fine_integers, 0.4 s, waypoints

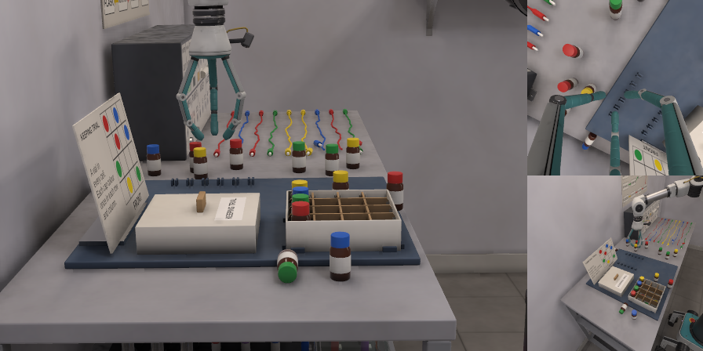R 654 -122 106, 0 0 -100, -11 99 0, 42, tips 0 -28 199, 24 13 199, -24 14 199. Base. Camera 412 1347 403, 10 -96 -25, -100 -9 -2
65379,-12245,10597,1678,-31363,-32,4195,0,-2759,19909,2367,1344,19949,-2372,1353,19921,0,0,0

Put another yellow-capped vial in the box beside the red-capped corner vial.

69234,-17865,9094,1007,-31450,65,4198,0,-2764,19905,2373,1355,19943,-2380,1360,19915,-2,-2,0
